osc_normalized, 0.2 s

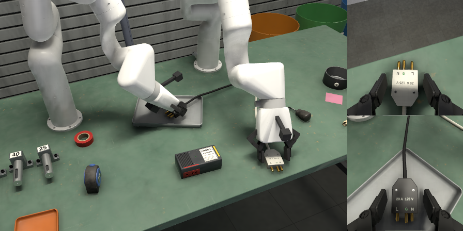R 260 24 37, -6 65 -75, 100 9 0, 72. L 631 143 31, 48 -25 -84, -47 -88 0, 72. Camera 1045 -472 774, -65 40 -64, 55 84 -3

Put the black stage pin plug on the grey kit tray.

[0.000, -0.001, 0.072, 0.000, 0.000, 0.000, -0.63, -0.025, 0.013, 0.051, 0.000, 0.000, 0.000, -0.63]
